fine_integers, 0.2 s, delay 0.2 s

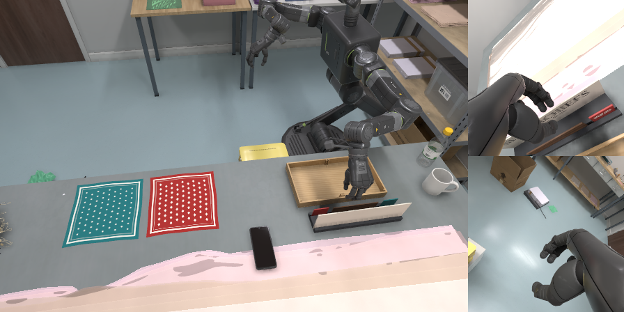R 486 -35 199, 0 0 -100, 100 0 0, 40, tips 15 19 124, 24 74 125, 6 75 125, -10 40 66, -21 39 59. L 369 770 184, 0 0 -100, -8 -100 0, 20, tips 15 -29 125, 24 -64 125, 7 -64 125, -10 -40 66, -21 -39 60. Base. Camera 895 1246 1081, -14 -62 -77, -98 21 1
48636,-3493,19864,22219,22208,-53,4040,1509,1913,12395,2360,7439,12540,600,7468,12538,-966,4015,6579,-2140,3900,5945,36871,76979,18412,31360,-1248,-57,2021,1501,-2889,12454,2367,-6419,12496,651,-6401,12506,-967,-4025,6575,-2114,-3930,5968,0,0,0

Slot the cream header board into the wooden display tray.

48734,-3580,19798,22239,22209,-59,4076,1513,1865,12443,2356,7438,12470,600,7464,12542,-977,4099,6619,-2124,3900,5942,30050,81746,15659,31429,-1128,77,1993,1505,-2903,12453,2368,-6466,12481,657,-6380,12554,-975,-4068,6643,-2115,-3846,6030,21,-23,-5
